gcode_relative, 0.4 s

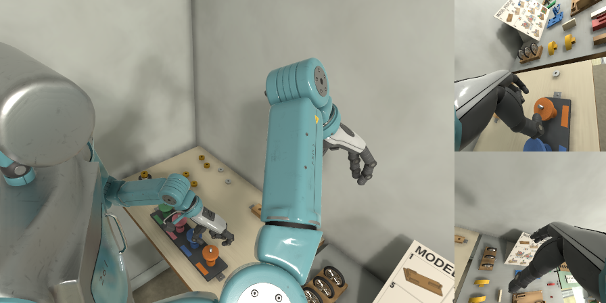R 552 -30 1295, 0 0 -100, 100 0 0, 96, tips 15 -12 123, 21 106 124, 4 106 125. L 371 172 895, 0 0 -100, -96 29 0, 34, tips 15 -13 111, 15 -81 112, 6 -43 74. Base. Camera 261 -415 1670, 19 79 -59, 98 -22 3

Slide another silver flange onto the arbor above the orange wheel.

T2 G91 G1 X42.7 Y-75.0 Z-34.4 A0.0 B0.0 C0.0 S34.2
